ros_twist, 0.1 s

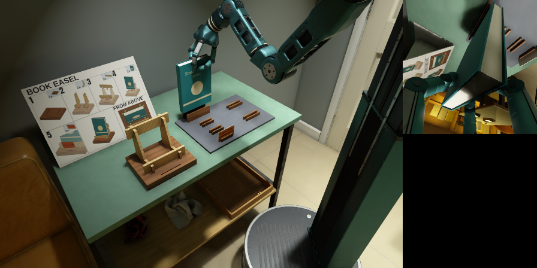R 490 -288 1050, 37 33 -87, -66 75 1, 25, tips 0 -29 152, 14 8 148, -15 8 148. Base. Camera 376 700 1526, 8 -77 -63, -100 -8 -3

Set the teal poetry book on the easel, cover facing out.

twist: {linear: {x: 0.002, y: 0.007, z: 0.001}, angular: {x: 0.00, y: 0.00, z: 0.00}}
gripper: {position: 0.010}
thumb: {thumb_x: 0.000, thumb_y: 0.010, thumb_z: 0.000}
index: {index_x: 0.005, index_y: 0.000, index_z: 0.010}
middle: {middle_x: -0.010, middle_y: -0.005, middle_z: 0.010}
cmd_vel: {linear: {x: 0.000, y: 0.000}, angular: {z: 0.00}}
